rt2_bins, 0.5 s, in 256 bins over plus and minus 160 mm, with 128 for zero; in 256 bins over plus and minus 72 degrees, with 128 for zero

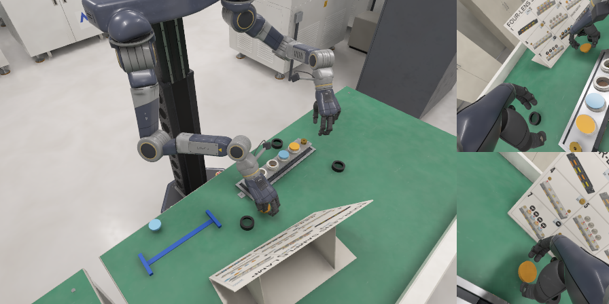R 526 -84 40, 0 0 -100, 100 0 0, 48, tips 15 16 124, 24 78 125, 6 78 125, -10 40 66, -21 39 59. L 480 243 172, -1 0 -100, -86 50 1, 51, tips 15 -14 124, 24 -80 125, 6 -80 125, -10 -40 66, -21 -39 60. Base. Camera 891 -544 906, -53 45 -72, 66 75 -3

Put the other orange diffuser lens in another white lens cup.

0 128 128 123 128 128 128 159 128 131 128 128 124 128 128 123 128 128 128 129 128 128 128 128 128 128 128 128 128 121 128 128 128 128 128 128 128 128 128 128 128 128 128 128 128 128 128 128
